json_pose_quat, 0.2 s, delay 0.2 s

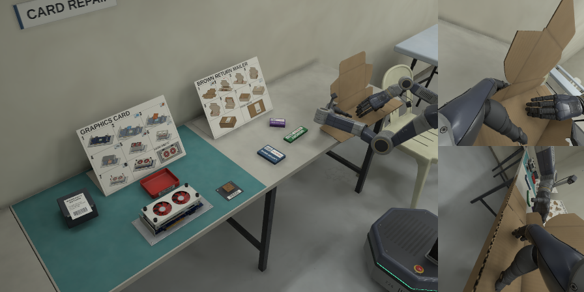R 517 -31 815, 44 -5 -90, 19 98 3, 96, tips 14 -13 122, 20 108 123, 4 109 126, -13 107 122, -28 104 102. L 572 133 868, -40 -84 -38, -92 37 15, 96, tips 15 12 123, 21 -107 124, 4 -106 125, -13 -107 122, -28 -104 102. Base. Camera -288 1687 1988, 60 -50 -63, -64 -77 0
{"right": {"position": [0.517, -0.031, 0.815], "rotation": [0.227, 0.096, 0.969, -0.005], "gripper": 0.096, "thumb": [0.014, -0.013, 0.122], "index": [0.020, 0.108, 0.123], "middle": [0.004, 0.109, 0.126], "ring": [-0.013, 0.107, 0.122], "little": [-0.028, 0.104, 0.102]}, "left": {"position": [0.572, 0.133, 0.868], "rotation": [0.494, 0.498, -0.664, 0.259], "gripper": 0.096, "thumb": [0.015, 0.012, 0.123], "index": [0.021, -0.107, 0.124], "middle": [0.004, -0.106, 0.125], "ring": [-0.013, -0.107, 0.122], "little": [-0.028, -0.104, 0.102]}, "base": [0.000, 0.000, 0.000]}

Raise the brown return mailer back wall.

{"right": {"position": [0.519, -0.033, 0.807], "rotation": [0.223, 0.095, 0.970, -0.015], "gripper": 0.091, "thumb": [0.016, -0.011, 0.122], "index": [0.022, 0.104, 0.125], "middle": [0.004, 0.107, 0.125]}, "left": {"position": [0.540, 0.132, 0.857], "rotation": [0.373, 0.486, -0.735, 0.291], "index": [0.022, -0.099, 0.126]}}
